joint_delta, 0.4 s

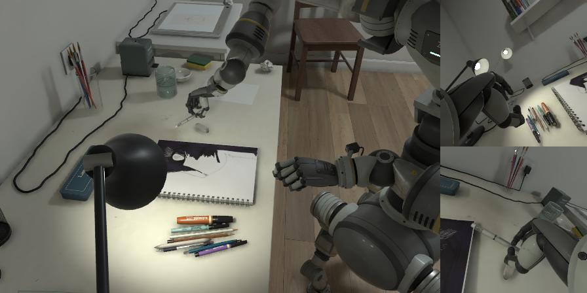R joints 81 92 -100 112 25 -58 136, 478 -539 57, 28 5 -96, 22 -98 1, 0, tips 16 29 90, 16 45 92, 6 38 53, -8 37 46, -18 35 43. L joints 73 35 -89 123 -21 -49 91, 558 -78 166, 44 -51 -74, -68 35 -65, 14, tips 14 -21 91, 14 -58 91, 5 -37 62, -9 -34 56, -18 -33 50. Torso joints 190. Camera 1019 331 725, -47 -64 -61, -81 59 0

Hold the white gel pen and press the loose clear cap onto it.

R467474497353552559520501t500508495i502492495m500500499r500500500l500500500 L500500500500500500500501t500500500i500499500m500500500r500499499l501500499
